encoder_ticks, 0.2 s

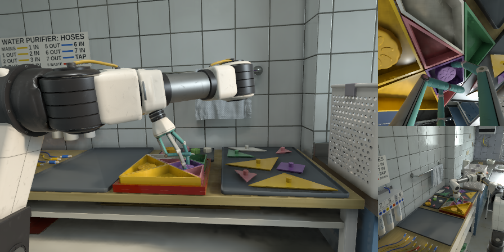R joints 103 56 -101 109 -100 103 -39, 474 -322 35, -1 -38 -93, -1 -93 38, 71, tips 0 53 155, 31 19 200, -31 18 200. Torso joints 306. Base. Camera -361 -464 324, 98 13 -15, 12 -99 -4
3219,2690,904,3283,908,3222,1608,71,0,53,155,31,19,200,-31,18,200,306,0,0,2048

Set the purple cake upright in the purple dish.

3220,2690,904,3284,908,3222,1609,82,0,53,155,39,23,200,-38,22,200,306,0,0,2048
